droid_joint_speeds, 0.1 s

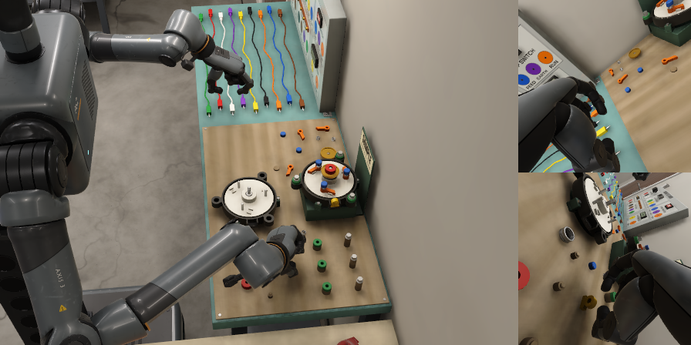R joints 3 44 -21 116 65 -50 -66, 530 -172 33, 48 7 -87, 10 99 13, 10, tips 17 28 108, 26 65 110, 6 44 74, -13 40 67. L joints -20 45 -4 142 23 -75 32, 424 300 119, 1 0 -100, -100 -1 -1, 21, tips 17 -21 108, 26 -72 109, 6 -44 75, -13 -40 66. Torso joints 725. Base. Camera 367 -922 1148, 7 67 -74, 99 -10 1

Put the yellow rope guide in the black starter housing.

[-0.07, -0.08, 0.00, 0.09, -0.40, 0.01, 0.48, 0.92, -0.001, 0.010, -0.005, 0.002, -0.015, -0.010, 0.000, 0.000, 0.000, 0.000, 0.000, 0.000, 0.00, 0.00, 0.00, 0.00, 0.00, 0.00, 0.00, 0.78, 0.000, 0.000, 0.000, 0.000, 0.000, 0.000, 0.000, 0.000, 0.000, 0.000, 0.000, 0.000, 0.000, 0.000, 0.000, 0.00]
